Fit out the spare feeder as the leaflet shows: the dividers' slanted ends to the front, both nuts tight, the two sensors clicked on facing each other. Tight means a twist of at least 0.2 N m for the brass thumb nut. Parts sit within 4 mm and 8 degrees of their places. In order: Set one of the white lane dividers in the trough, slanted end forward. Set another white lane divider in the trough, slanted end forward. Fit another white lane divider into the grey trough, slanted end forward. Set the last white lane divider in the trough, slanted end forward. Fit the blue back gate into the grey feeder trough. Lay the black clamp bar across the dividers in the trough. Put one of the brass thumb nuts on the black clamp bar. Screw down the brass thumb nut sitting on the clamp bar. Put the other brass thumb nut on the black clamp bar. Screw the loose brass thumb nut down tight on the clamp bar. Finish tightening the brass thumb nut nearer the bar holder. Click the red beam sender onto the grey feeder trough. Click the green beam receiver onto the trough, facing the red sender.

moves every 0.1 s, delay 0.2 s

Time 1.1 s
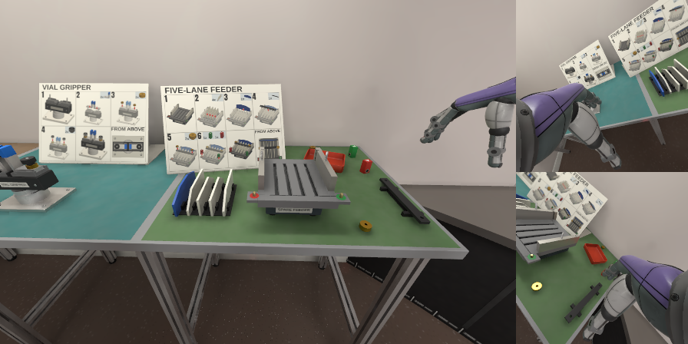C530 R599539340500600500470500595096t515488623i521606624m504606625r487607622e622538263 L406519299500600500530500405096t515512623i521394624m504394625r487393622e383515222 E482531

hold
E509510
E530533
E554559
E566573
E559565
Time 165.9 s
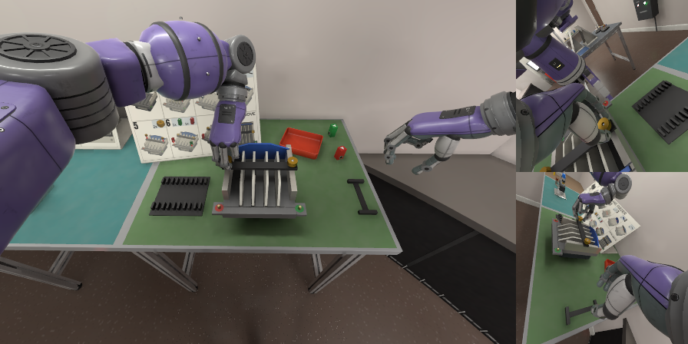C549 R578577322500600500424500565035t515521625i524572625m506572625r490540566e626526240 L481588335500600500510500599021t514474625i524438626m505438626r490457556e444528304 E500550

L500497500500446499500t500501500m500494499r500501505e453497488
L500499500500446499500t500499500m501496499r500501505
L500499500500446499500m501499500r500501506e450494479
L500498500500446499500m501501500r500501505
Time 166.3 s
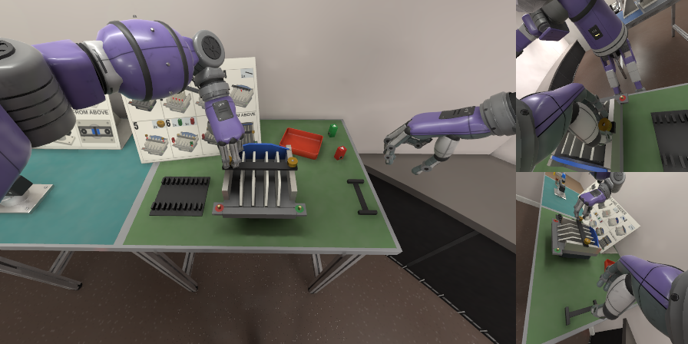C549 R578577322500600500424500565035t515521625i524572625m506572625r490540566e626526240 L481587335499600501445499583029t515476625i524433626m506432626r490458559e428528300 E500550

L500498500500445499500m500501500r500501504
L501499500500449498500e468481477
L501499500501453499500
L501499500501456499500e491464487
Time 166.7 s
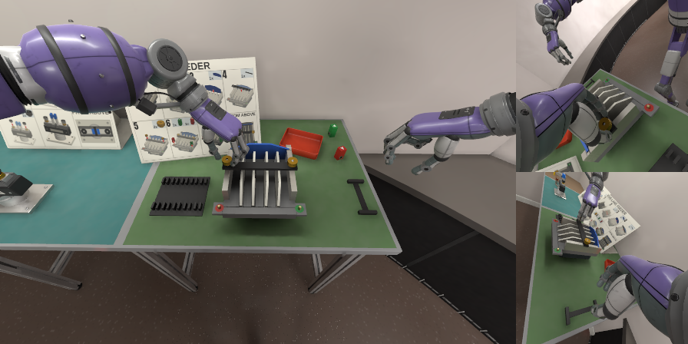C549 R578577322500600500424500565035t515521625i524572625m506572625r490540566e626526240 L481587335498600500401498517029t515475625i524432626m507431625r490459565e409525291 E500550

L501499499501464499500
L500499499500471499500
L500499499500473499500e508475497
L500500499500474500500e502493499
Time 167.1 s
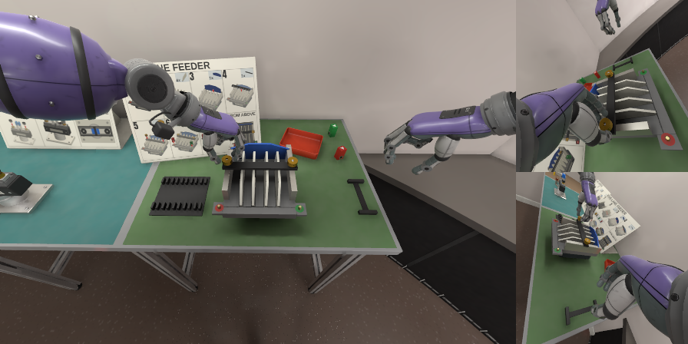C549 R578577322500600500424500565035t515521625i524572625m506572625r490540566e626526240 L481587335499600500409499459028t515475625i524432626m506431625r490460566e404510285 E500550

L501500499499470500500e495516502
L500500501500462500500e492532506
L499499502501457500500
L500498502501451500500
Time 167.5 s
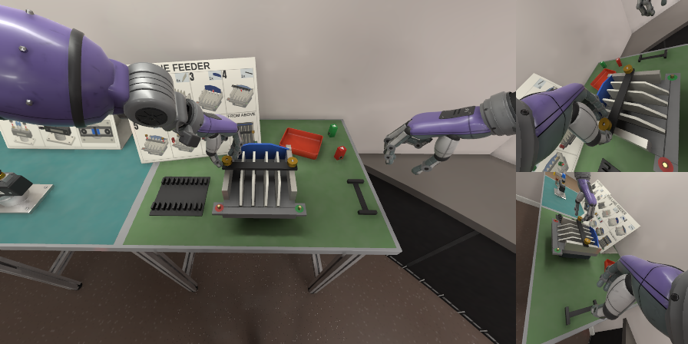C549 R578577322500600500424500565035t515521625i524572625m506572625r490540566e626526240 L481587334500600499437499422028t515475625i524432626m506431625r490460566e405507284 E500550

L501500501501447500500
L501503501500446500500
L501504500500449501500t500496500i500505500m500503500e543503523
L500503499500457501500t500494500i500506500m500505500e539503518
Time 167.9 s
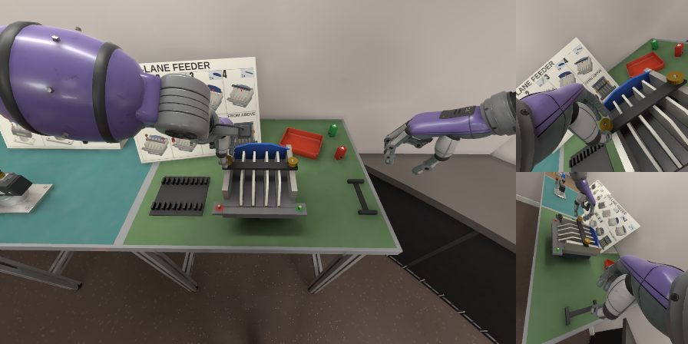C549 R578577322500600500424500565035t515521625i524572625m506572625r490540566e626526240 L481586335501600500504500400028t515475625i524432626m506431625r490460566e412514291 E500550

L500502499500469501500i499507500
L500502499499485501500t501500500i499507500m500505500
L500500500499503501500i499502499m500502500
L500501500499529501500t501491498i499505498m500503499e479494491
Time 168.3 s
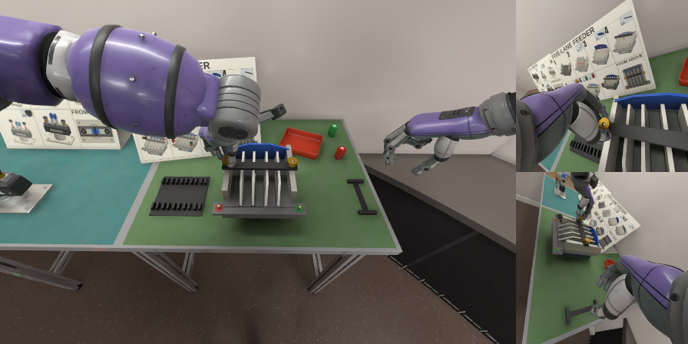C549 R578577322500600500424500565035t515521625i524572625m506572625r490540566e626526240 L481588335501600501562500422021t514472625i524436626m506435625r490460566e426517298 E500550

L500501499500549500500t501483495i499507497m500505497r500500497
L499500499500557500500t501479494i499509497m500507497e454497476
L499500500500558500500r500500497
L499500500500555499500r500500497e464497475
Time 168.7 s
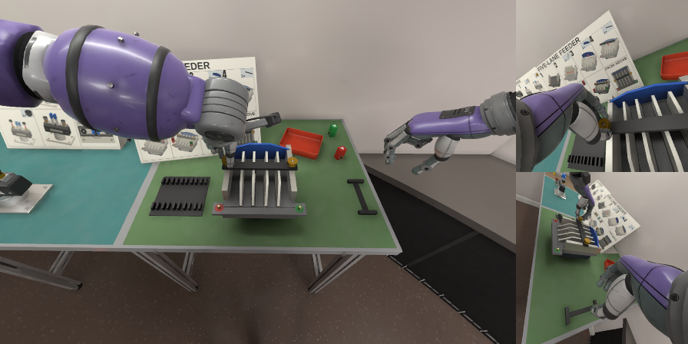C549 R578577322500600500424500565035t515521625i524572625m506572625r490540566e626526240 L481588335500600500530500405019t516471625i524438626m506437625r490460565e418516295 E500550

L499500500500549499500t500483494i498509497
L499500500500543500500r500500497e489488489
L499500500500535499500
L500500501500531499500t499484495i498510497m499508497r500499497
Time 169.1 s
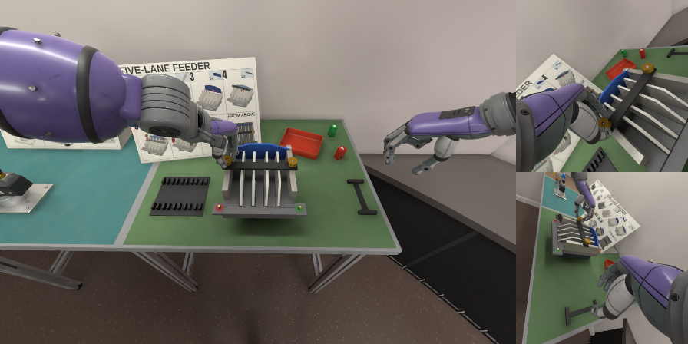C549 R578577322500600500424500565035t515521625i524572625m506572625r490540566e626526240 L481588335499600500460499408018t516470624i524438626m506436625r490460561e404514285 E500550

L500500501500530499500e495515500
L500500501500531500500
L499499501500533500500m500507497r500499498
L500499501500536499500
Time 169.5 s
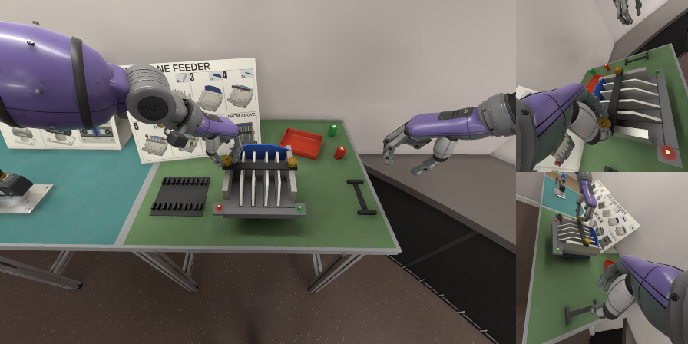C549 R578577322500600500424500565035t515521625i524572625m506572625r490540566e626526240 L481588335500600500416500446018t515470624i524438625m506437625r490459558e402514284 E500550

L500500501500539499500
L500500501500547500500e526518520
L500500501500556501500
L501500501500558500500
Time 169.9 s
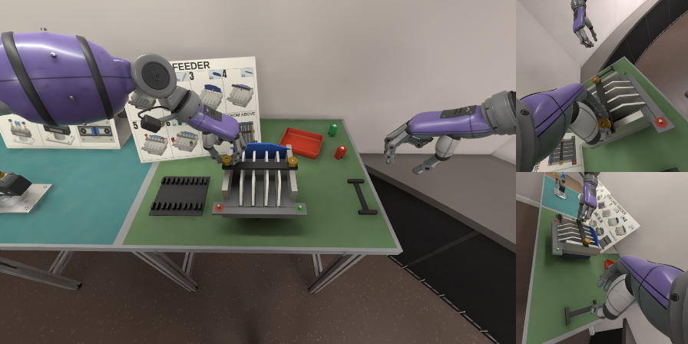C549 R578576321500600500424500565035t515521625i524572625m506572625r490540566e626526239 L481588335500600500400500496018t515470624i524438625m506437625r490458556e404525287 E500550

L501500501499558500500e554506525
L501500501500559501500
L501500500500559501500e556498517
L501500500500560501500
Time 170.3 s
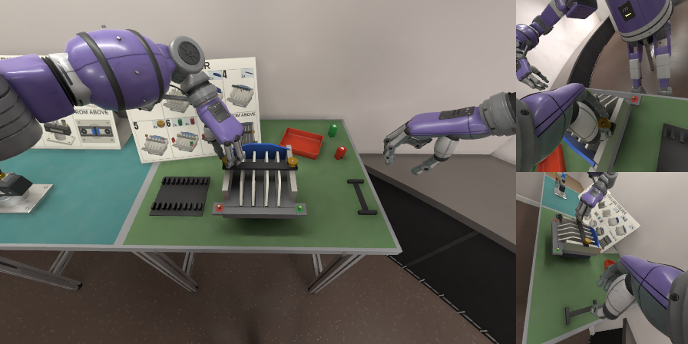C549 R578577322500600500424500565035t515521625i524572625m506572625r490540566e626526240 L481588335501600500432500573018t515470624i524438626m506437625r490458556e424530298 E500550

L501499500500552502500
L501499500500530502500t498483495i499509497r500499500
L501499499500511501500
hold
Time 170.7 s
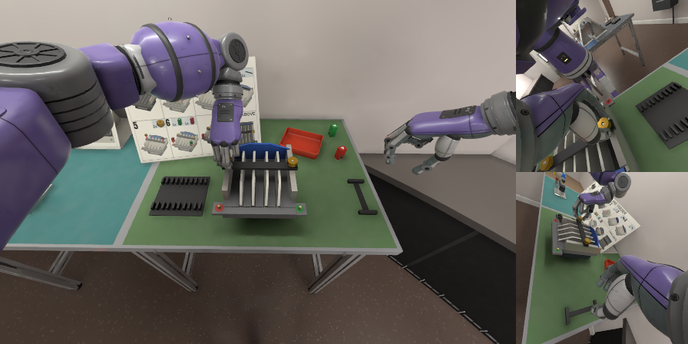C549 R578577321500600500424500565035t515521625i524572625m506572625r490540566e626526239 L481588335501600500501500600018t515470624i524438625m506437625r490458556e443530303 E500550

hold
L501499500501499501500t499488497i499505499m500504498
L501499500501497501500t500497500i500501500m500501500
L501499499500490501500t500501500i500499500m500499500
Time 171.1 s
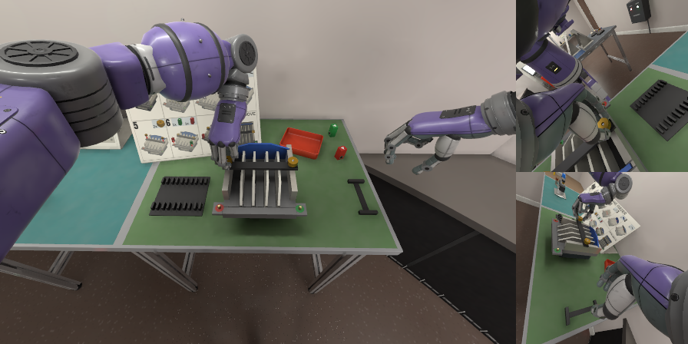C549 R578577321500600500424500565035t515521625i524572625m506572625r490540566e626526239 L481588335501600500519500598018t514470624i524439625m506437625r490457556e445529303 E500550

L501499499500482500500t500502500i500499500m500499500e492498500
L501497500500467500500t500502500i500498500m500498500
L500495500500454500500t500502500i500498500m500497500
L499497500500448500500t500503500i499497500e454500489
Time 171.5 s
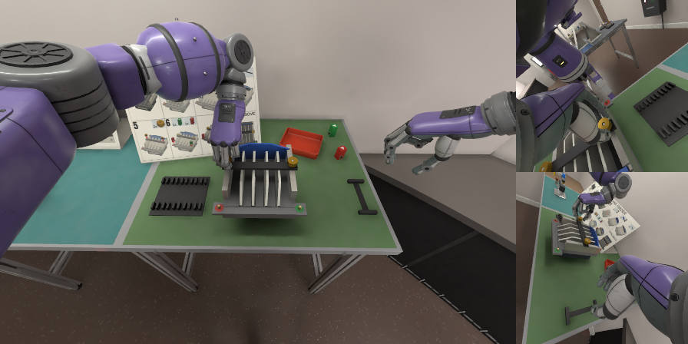C549 R578577321500600500424500565035t515521625i524572625m506572625r490540566e626526239 L481588335500600500508500600021t514473625i525437626m506436625r490457556e443529303 E500550

L498499500500446499500
L499499500500446499500t501501500i499497500m500499500r500502504e449496480
L499499500500446499500m500499500r500503506
L500499500500446499500r500502508e456490475
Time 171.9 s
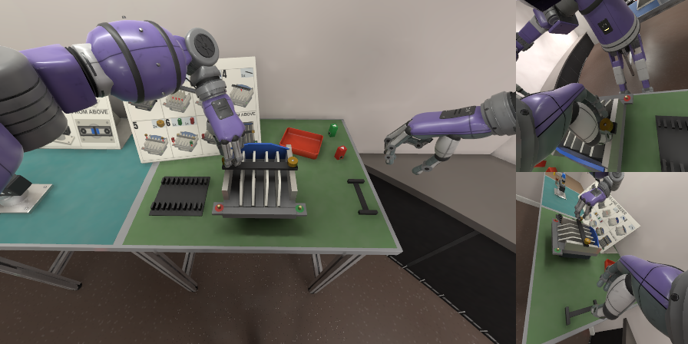C549 R578577321500600500424500565035t515521625i524572625m506572625r490540566e626526239 L481586335499600501435499576027t514476625i524434626m506433625r490457556e425529299 E500550

L499501500500446499500
L500499500500452499500m500499500r500500504e473478479
L500500499500458499500
L500500500501462499500e493468489
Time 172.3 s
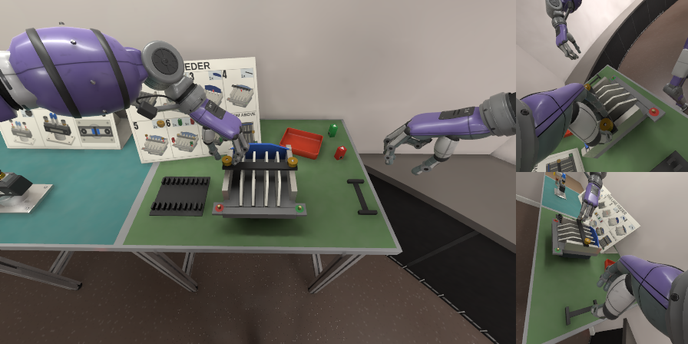C549 R578577322500600500424500565035t515521625i524572625m506572625r490540566e626526240 L481587335499600500400499505029t515476625i524432626m506432625r490460564e406525289 E500550

L500500499501466499500
L500499499500469500500e501481496
L500499499499470500500e498501499
Re501499500 L500501499500467500500e495519501
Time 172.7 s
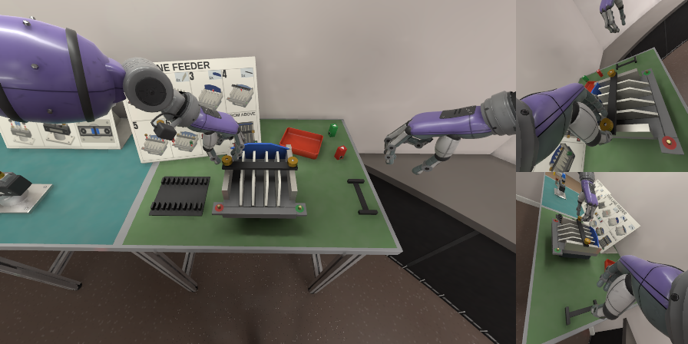C549 R578577321500600500424500565035t515521625i524572625m506572625r490540566e626526240 L481586335500600500411500455029t515476625i524432626m506431625r490460566e403512284 E500550

L500501500500460500500e501523506
L500499502501454500500
L501499502501449500500
L501501501501446500500e535503525
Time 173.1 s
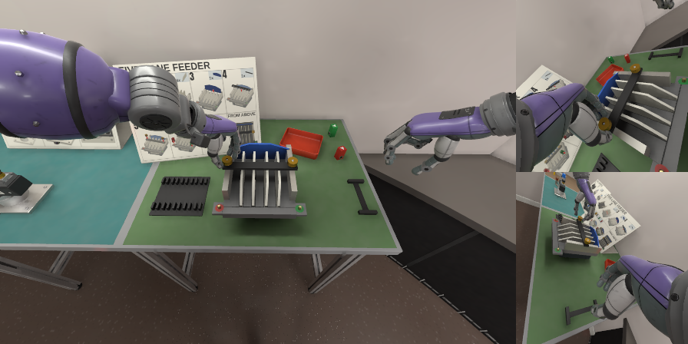C549 R578577322500600500424500565035t515521625i524572625m506572625r490540566e626526240 L481587335500600499450499414029t515476625i524432626m506431625r490460566e402517285 E500550

L500503501500445500500
L500504500500448501500t500494499i500505499m500503500e544504524
L500503499500458501500i500506499m500504500e539504518
L500502499500470501500t500494500i500506500m500504500
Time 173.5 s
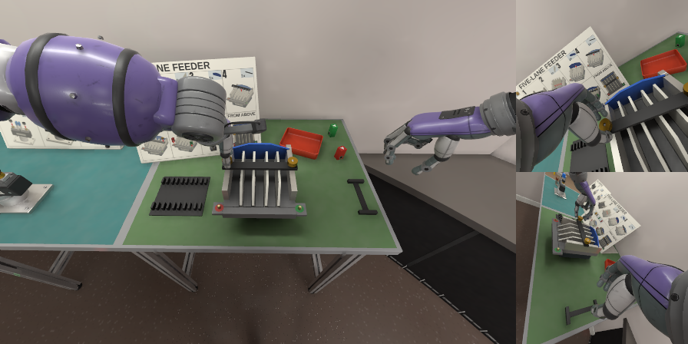C549 R578577321500600500424500565035t515521625i524572625m506572625r490540566e626526240 L481587335501600500525500403029t515476625i524432626m506431625r490460566e415519294 E500550

Lt500501500i500504500m500505500
L500501500499506501500i500499500m500504500
L500501500499531501500t501499500i500501500m501500500
L500501500500551500500t501490498i499504499m500501499e461495481
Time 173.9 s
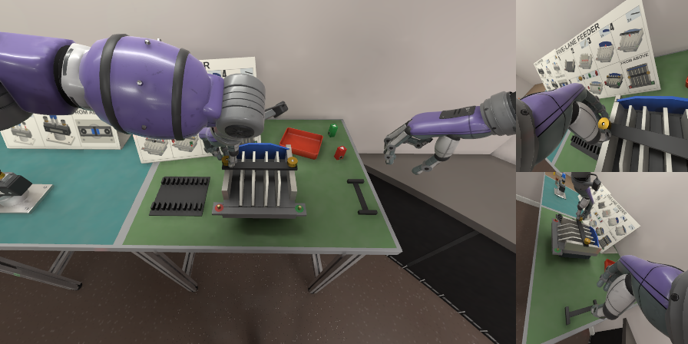C549 R578577322500600500424500565035t515521625i524572625m506572625r490540566e626526240 L481588335501600501565500424021t514472625i524437626m506435625r490460566e426521299 E500550

L500500499500558500500t501486497i499508498m500504498r500500497
L499499499500557500500t501484496i499508498m499507497e458496473
L499499500500554500500t500484495i499509497m500508497r500500497
L499500500500548499500t500484495i498510497r500500497e479491482
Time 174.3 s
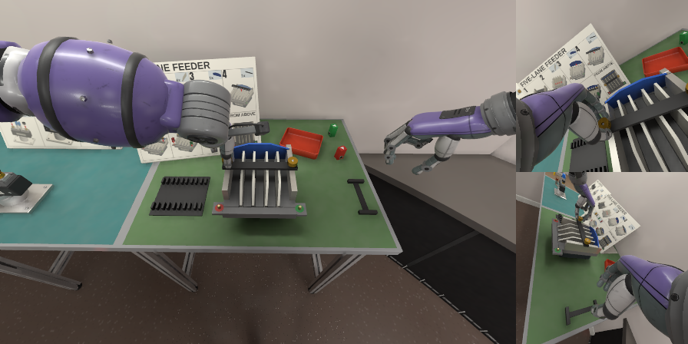C549 R578577321500600500424500565035t515521625i524572625m506572625r490540566e626526240 L481588335500600500507500400019t516471624i524437626m506436625r490460565e412519292 E500550

L499500500500543499500
L499499500500537499500r500500497
L499499501500533499500r500499497
L500499501500532499500e502502502
